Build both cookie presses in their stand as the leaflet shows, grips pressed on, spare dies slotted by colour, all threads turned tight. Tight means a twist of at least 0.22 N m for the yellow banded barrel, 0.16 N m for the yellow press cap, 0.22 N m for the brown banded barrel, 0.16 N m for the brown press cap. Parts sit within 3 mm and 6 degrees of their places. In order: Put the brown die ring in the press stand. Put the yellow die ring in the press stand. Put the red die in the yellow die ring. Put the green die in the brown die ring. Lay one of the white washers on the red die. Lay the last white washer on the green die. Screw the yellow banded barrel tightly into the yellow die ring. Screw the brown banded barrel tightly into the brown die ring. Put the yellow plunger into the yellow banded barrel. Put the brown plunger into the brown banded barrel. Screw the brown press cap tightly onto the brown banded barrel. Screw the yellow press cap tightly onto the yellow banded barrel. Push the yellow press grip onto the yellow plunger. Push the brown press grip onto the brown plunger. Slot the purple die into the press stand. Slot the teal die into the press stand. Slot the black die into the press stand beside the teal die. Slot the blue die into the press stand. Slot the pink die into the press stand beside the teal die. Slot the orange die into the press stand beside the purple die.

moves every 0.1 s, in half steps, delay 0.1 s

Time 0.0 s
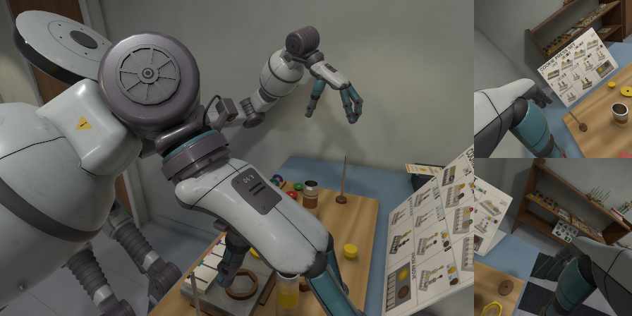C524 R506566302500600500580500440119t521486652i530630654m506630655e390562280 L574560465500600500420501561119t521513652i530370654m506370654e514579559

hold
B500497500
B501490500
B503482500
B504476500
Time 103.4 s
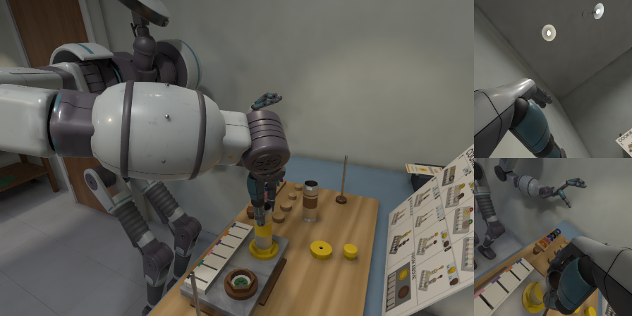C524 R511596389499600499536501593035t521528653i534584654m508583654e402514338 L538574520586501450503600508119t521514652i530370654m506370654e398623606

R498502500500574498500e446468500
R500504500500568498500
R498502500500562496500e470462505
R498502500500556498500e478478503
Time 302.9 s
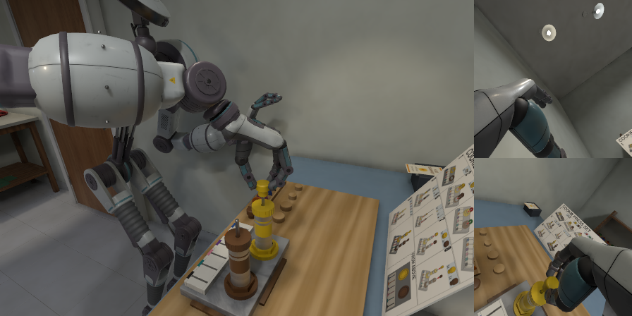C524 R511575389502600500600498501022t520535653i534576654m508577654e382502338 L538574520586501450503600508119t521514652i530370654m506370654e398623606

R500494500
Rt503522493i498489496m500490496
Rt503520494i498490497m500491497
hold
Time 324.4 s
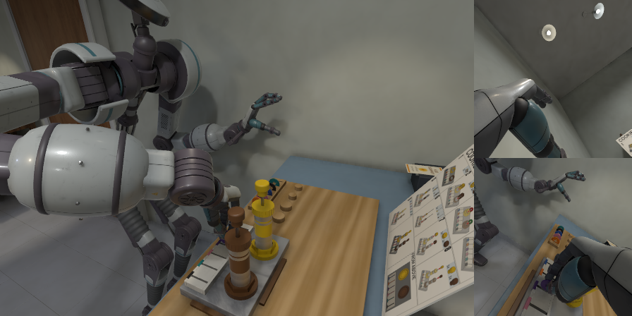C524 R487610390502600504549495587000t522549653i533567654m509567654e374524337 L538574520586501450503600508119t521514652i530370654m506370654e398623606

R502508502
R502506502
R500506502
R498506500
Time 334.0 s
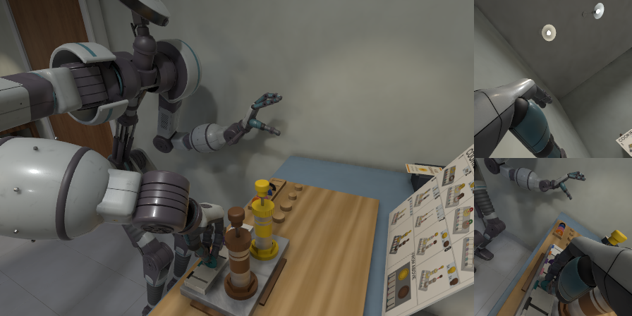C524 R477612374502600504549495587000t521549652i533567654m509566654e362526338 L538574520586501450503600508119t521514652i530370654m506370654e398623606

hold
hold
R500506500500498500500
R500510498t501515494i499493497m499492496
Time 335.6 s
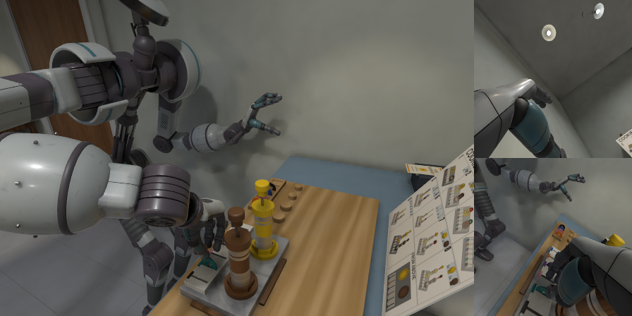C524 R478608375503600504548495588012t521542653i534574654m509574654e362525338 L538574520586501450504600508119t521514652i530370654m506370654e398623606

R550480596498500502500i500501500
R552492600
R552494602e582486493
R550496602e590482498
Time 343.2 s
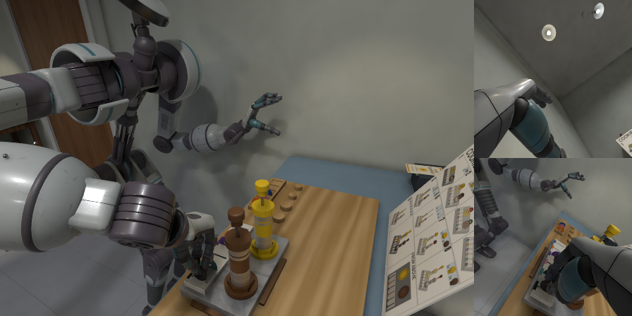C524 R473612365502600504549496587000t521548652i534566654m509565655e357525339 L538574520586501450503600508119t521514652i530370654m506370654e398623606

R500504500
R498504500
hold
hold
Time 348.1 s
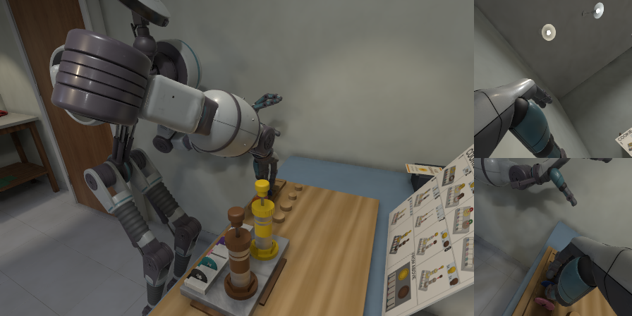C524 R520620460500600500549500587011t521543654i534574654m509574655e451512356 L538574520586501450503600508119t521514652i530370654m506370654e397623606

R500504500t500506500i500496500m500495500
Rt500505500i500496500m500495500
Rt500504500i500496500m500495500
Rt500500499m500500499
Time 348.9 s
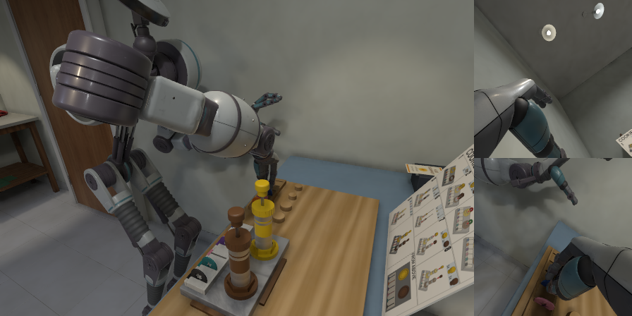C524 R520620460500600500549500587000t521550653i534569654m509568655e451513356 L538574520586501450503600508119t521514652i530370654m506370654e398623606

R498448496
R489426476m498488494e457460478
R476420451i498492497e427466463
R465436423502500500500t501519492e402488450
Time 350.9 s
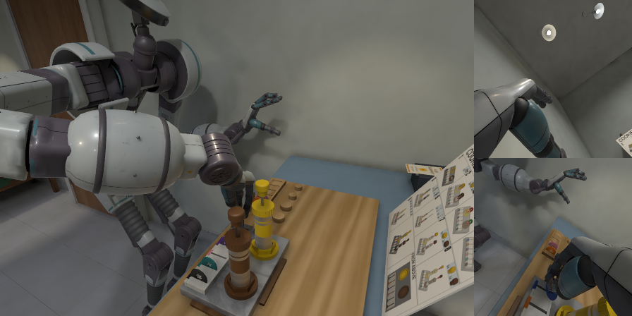C524 R497609407502600504549496587000t522555652i533566653m508566653e390520336 L538574520586501450503600508119t521514652i530370654m506370654e398623606

hold
Rt499518493
hold
R500498500
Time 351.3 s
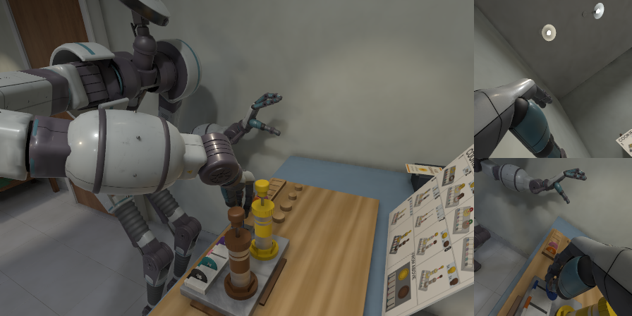C524 R497609407502600504549496587000t522555652i533566653m508566653e390520336 L538574520586501450503600508119t521514652i530370654m506370654e397623606

hold
hold
hold
R498500500500492496500
R496500500498484494500
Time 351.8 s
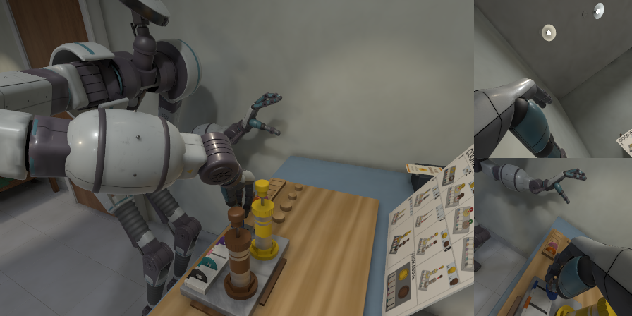C524 R497609407502600504549496587000t522555652i533566653m508566654e390520336 L538574520586501450503600508119t521514652i530370654m506370654e398623606

R496498500498478492500
R494498502496474492500
R494500502496472492500
R494498500494470492500e510502500
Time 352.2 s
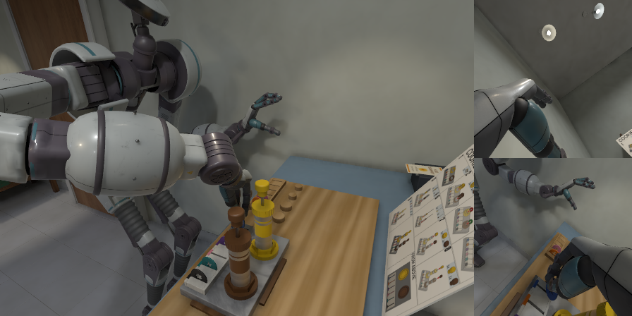C524 R496609407507600503536495593000t522555652i533566653m508566654e390522336 L538574520586501450503600508119t521514652i530370654m506370654e398623606

R494500500494468490500
R494500502492466490500t498518492
R492500502492466490500e512496500
R494502500492466492500
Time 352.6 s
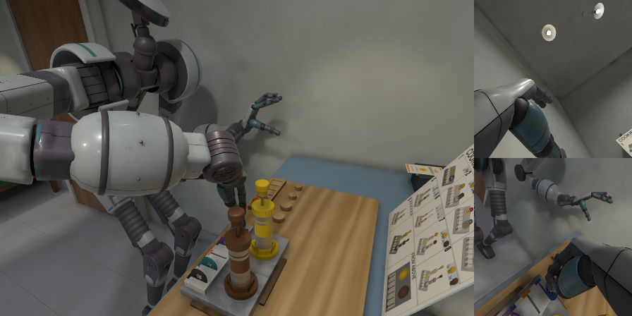C524 R495609407514599501514497599000t522555652i533566653m508566654e391523336 L538574520586501450503600508119t521514652i530370654m506370654e398623606

R494502500490466492500
R494504500490466492500
R494504500488468492500
R494506500488470492500
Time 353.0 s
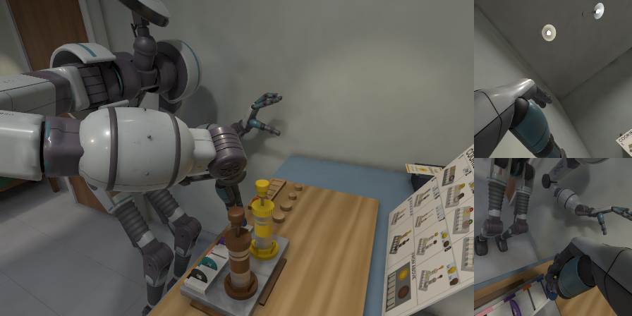C524 R494609407521598499489504599000t522555652i533566653m508566654e394522336 L538574520586501450503600508119t521514652i530370654m506370654e398623606

R496504500490472494500e520492503
R496504500492474498500
R500502500494478500500
R498502500494482502500
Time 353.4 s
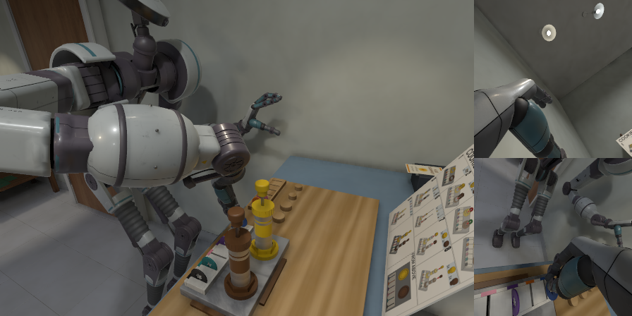C524 R493610407526596497470511595000t522555652i533566653m508566654e397521337 L538574520586501450504600508119t521514652i530370654m506370654e398623606

R500500500496490502500t497517493m500490495
R500500500
hold
hold
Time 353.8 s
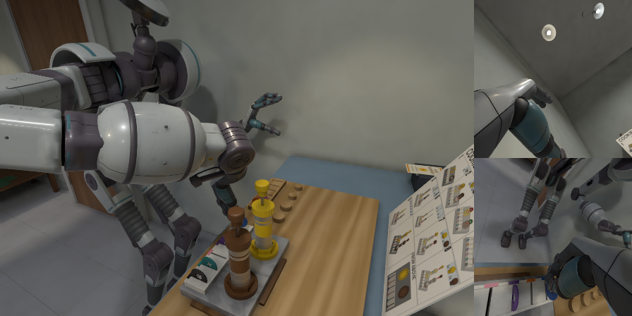C524 R493610407526596496462514591000t522555652i533566653m509566654e400521337 L538574520586501450503600508119t521514652i530370654m506370654e398623606

hold
hold
R498500500
hold
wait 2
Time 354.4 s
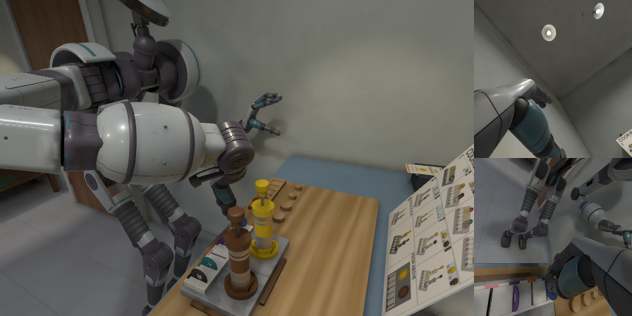C524 R493610407526597496462514591000t522554652i533566653m509566654e400521337 L538574520586501450503600508119t521514652i530370654m506370654e398623606

R502504502500504500500
R504506504502508498500
R504508506
R504508504
R502508504
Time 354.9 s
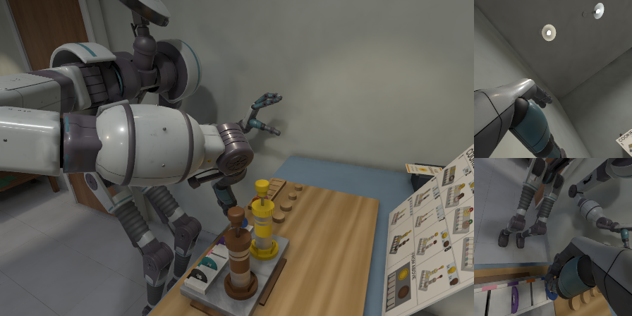C524 R493611408526596496465513593000t522554652i533566653m509566654e400522337 L538574520586501450503600508119t521514652i530370654m506370654e398623606

R502506502
R500504502500502500500
R500504500
hold
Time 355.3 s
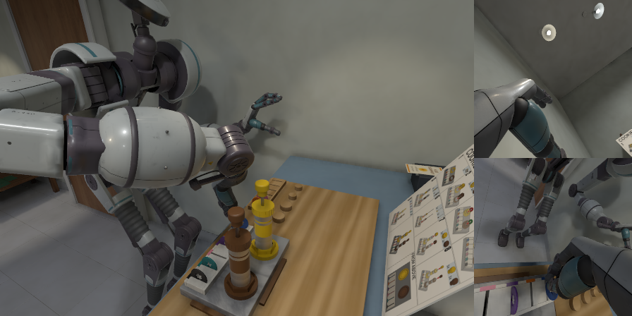C524 R494613408526596496466513593000t522554652i533566653m509566654e400523337 L538574520586501450503600508119t521514652i530370654m506370654e398623606

hold
hold
R500506500
R500510500t497513494i499494498m499492496
R498510498t499505498i500498499m500497499
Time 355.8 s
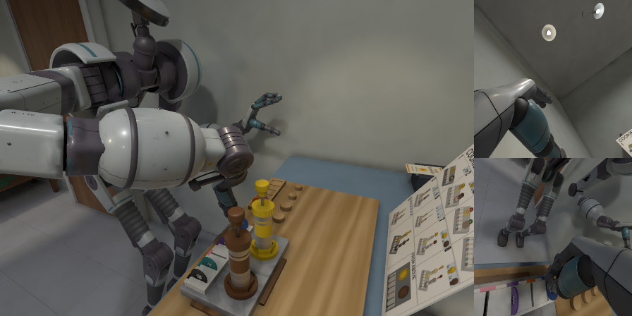C524 R494613408526596496466513593000t522554652i533566653m509566654e400523337 L538574520586501450503600508119t521514652i530370654m506370654e398623606

R500506498t500499500i500501500m500501500
R500504500
Ri499501500m500501500
Rt499499500i500501500m500501500
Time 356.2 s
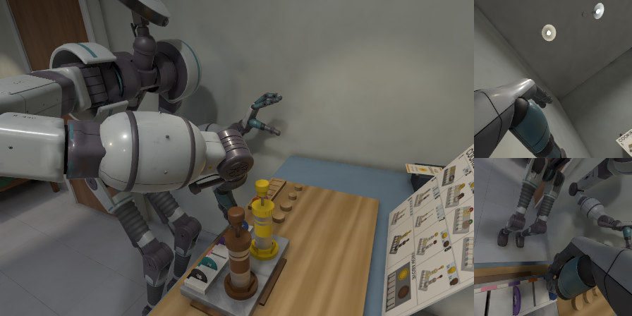C524 R494615408526596496466513593000t523553653i534567654m509567654e400524337 L538574520586501450503600508119t521514652i530370654m506370654e398623606

Rt499497500i500503500m500503500
Rt499490500i500506500m500507500
Rt498488500i500506501m500508500
Rt499491500m500505500
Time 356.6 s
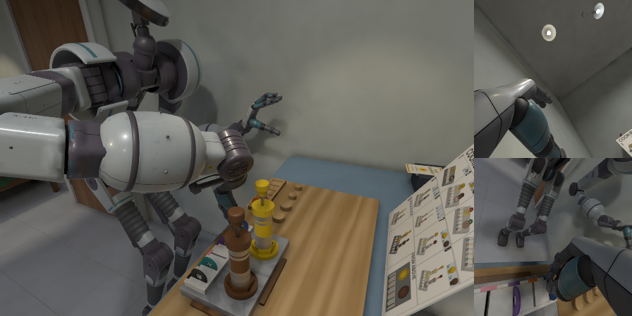C524 R494615408526596496466513593001t522549653i533570653m509571654e400524337 L538574520586501450503600508119t521514652i530370654m506370654e398623606

Rt500497501i500501501m500500501
R500494500m500499500e500492500
R500476500i500501500m500499500e498482500
R506464510500508502500i500501500
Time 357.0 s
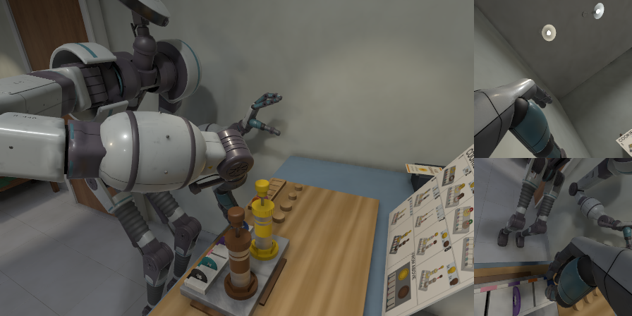C524 R494615408526596496466513593013t521541653i533574655m509575655e400523337 L538574520586501450503600508119t521514652i530370654m506370654e398623606

R517464531502520506500
R528472551502530510500
R534480561504534510500e552480510
R535484565504534510500e556478512
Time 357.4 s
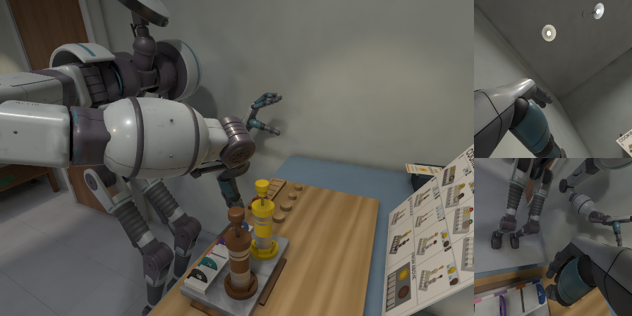C524 R496608413522597494477512597013t521541654i534575655m509575654e404520338 L538574520586501450504600508119t521514652i530370654m506370654e398623606

R533486565506536510500e555482514
R534488561506534508500e551484514
R530492555506532506500e542490512
R528490551506530504500e539486514
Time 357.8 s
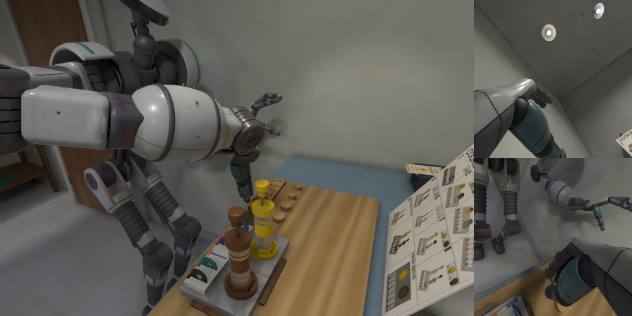C524 R503605426512599492501508600013t522542654i533575655m509575654e416515340 L538574520586501450503600508119t521514652i530370654m506370654e397622606

R530494555508530506500e545484516
R532492561508534506500
R535492563508536506500
R533496563508536506500e553476524
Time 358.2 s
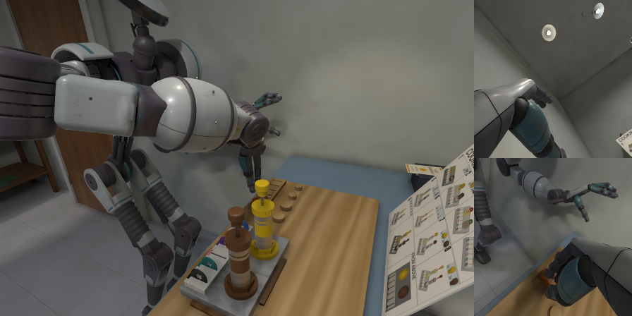C524 R509603438506600494523504597013t522542654i533575655m509575654e425512344 L538574520586501450503600508119t521514652i530370654m506370654e397623606

R532502561510534504500e553474526
R528508551508530502500
R517522531506518502500
R506528510502508500500
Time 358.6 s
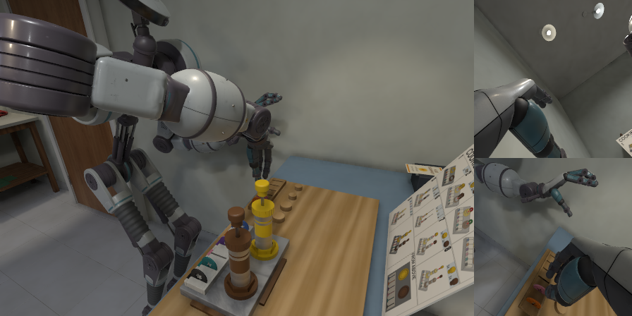C524 R515603451500600499545501589013t522542654i533575655m509575654e436506349 L538574520586501450503600508119t521514652i530370654m506370654e397623606

hold
R500506498
hold
hold
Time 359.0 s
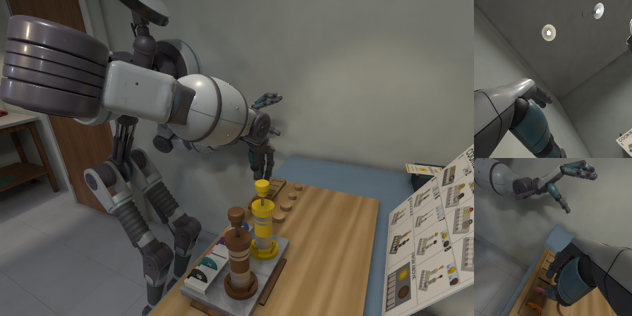C524 R516607452500600500548500588013t522542654i533575655m509575654e438508350 L538574520586501450503600508119t521514652i530370654m506370654e398623606

R500516500
R500532500e510510502
R498546500e514518505
R500546500e512522502
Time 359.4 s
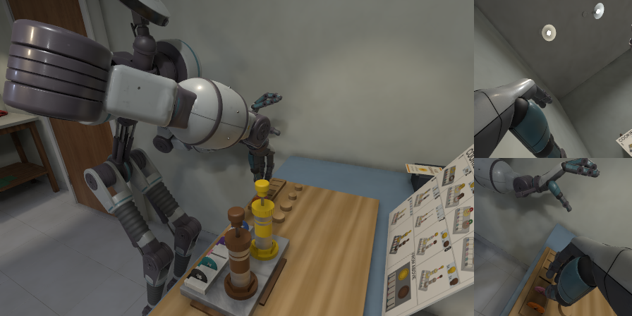C524 R516610452500600500548500588013t522542654i533575655m509575654e439509350 L538574520586501450503600508119t521514652i530370654m506370654e398623606

R500540500e510520502
R498536500t500503500i500498500m500499500e510518502
R502520500t500506500i500495500m500495500
R500512500t500506500i500495500
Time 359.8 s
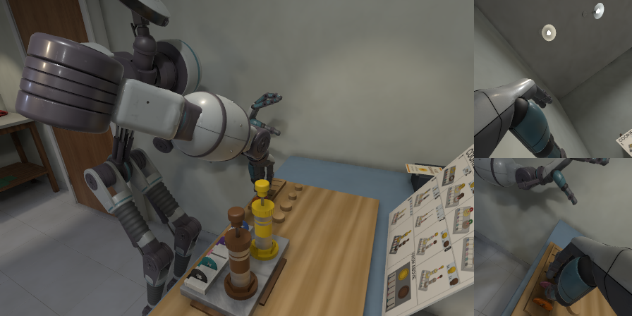C524 R516619452500600500548500588012t522542654i534575655m509575654e442513351 L538574520586501450503600508119t521514652i530370654m506370654e398623606

Rt500506500i500494500m500495500
Rt500505500i500494500m500495500
Rt500501499m500495500
Rt500506498i499498499m500498499
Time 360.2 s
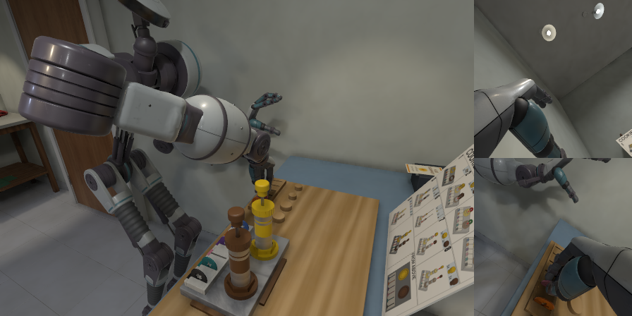C524 R516620452500600500548500588000t522548654i534568655m509569655e442514351 L538574520586501450503600508119t521514652i530370654m506370654e398624606

Rt501516494i498495497m499496497
Rt502525490i498491495m499493495
R500496500t503524490i498489495m499491495
R500476500m499490495
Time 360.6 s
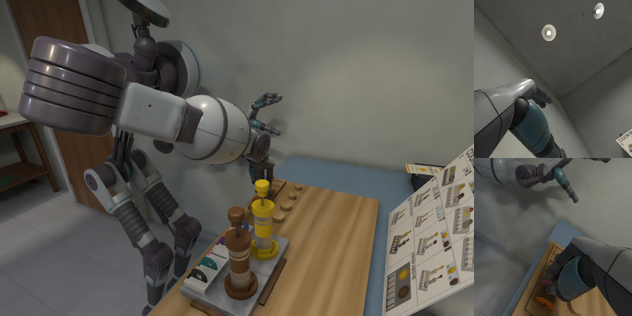C524 R516620452500600500548500588000t521550653i533568654m509568654e442514351 L538574520586501450503600508119t521514652i530370654m506370654e398624606

R498450496t503522492
R491428480e457466482
R478420457502500500500e431468471
R467434431e404486460
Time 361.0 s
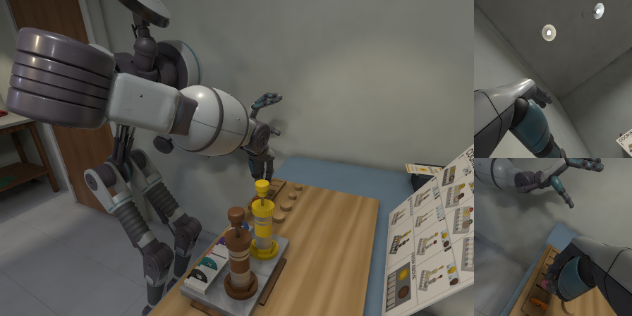C524 R515612451500600500548500588000t521550653i534568654m509568654e438510349 L538574520586501450503600508119t521514652i530370654m506370654e398623606

R458458412e388508455
R452478400502500500500e382520459
R452486398e381520465
R450494398e385522473
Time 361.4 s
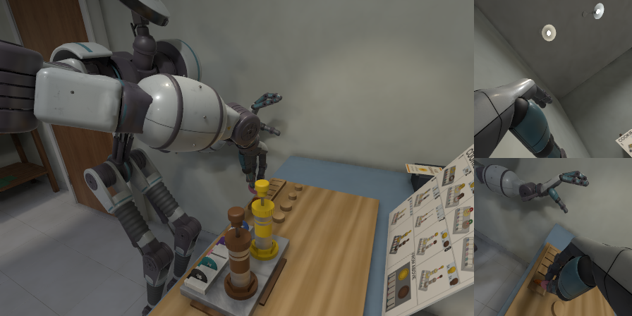C524 R507601434501600501548498587000t521551653i534568654m509568654e416510341 L538574520586501449503600508119t521514652i530370654m506370654e398622606

R450498398e393522482
R450502396502500502500e396524488
R452502396e398524492
R452504396502500500500e400524496
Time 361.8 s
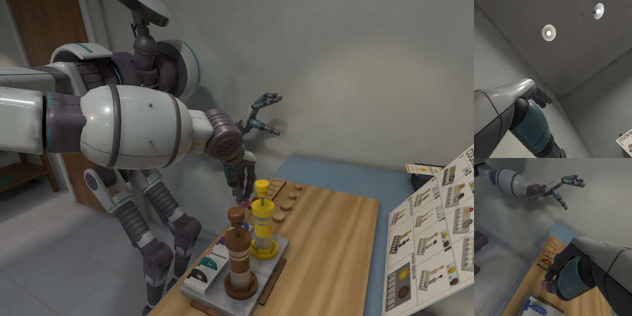C524 R497600414502600502548497587000t521551653i534568654m509568654e393514337 L538574520586501449503600508119t521514652i530370654m506370654e398623606

R450506396e410522502
R450508398e416520505
R454508402e430518507
R461520420500500502500e448516506
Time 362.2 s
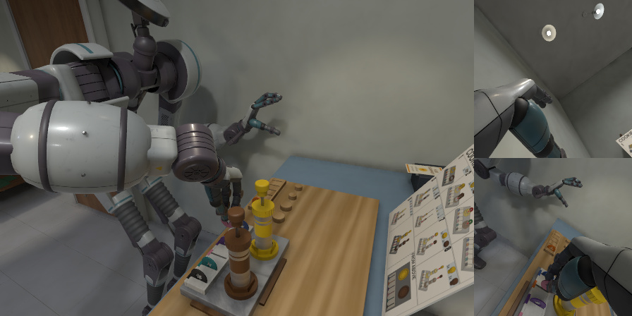C524 R487600393503600504548496587000t521551653i534568654m509568654e373519337 L538573520586501449504600508119t521514652i530370654m506370654e398623606

R474526443e468512505
R489538476e494508500
R500542496
R504530506
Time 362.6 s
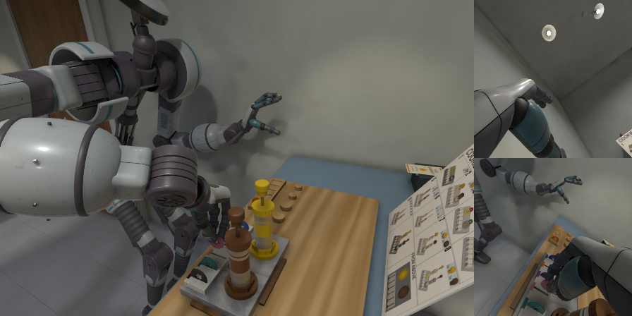C524 R481605380503600504549495587000t521551653i534568654m509568654e366522338 L538573520586501450504600508119t521514652i530370654m506370654e398622606

R504506502
hold
hold
R500506502
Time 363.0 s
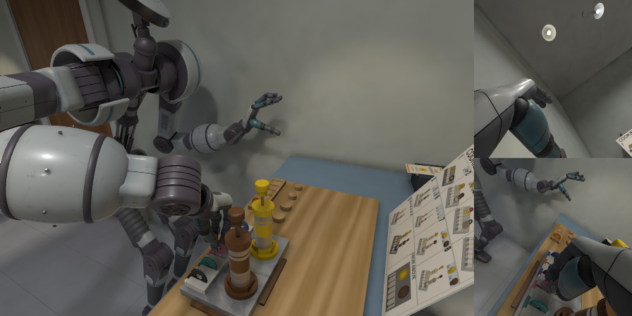C524 R482609381502600504548496587000t521551653i534568654m509568654e367523337 L538574520586501450503600508119t521514652i530370654m506370654e398623606

R500512504
R500514504
R502510504
R502508504
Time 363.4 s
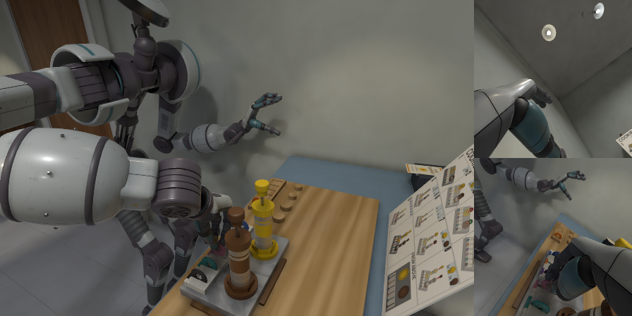C524 R482611382502600503549496587000t521551653i534568654m509568654e368523337 L538574520586501450503600508119t521514652i530370654m506370654e398623606

R502508504
R500506500
R500504498
hold
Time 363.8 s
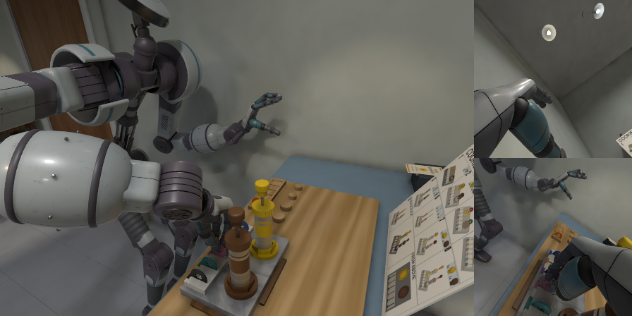C524 R482612382502600503549496587000t521551653i534568654m509568654e368524337 L538574520586501450503600508119t521514652i530370654m506370654e398623606

R500502500
hold
hold
R500504500
R500510500498502500500t502516494i498491497m499492496
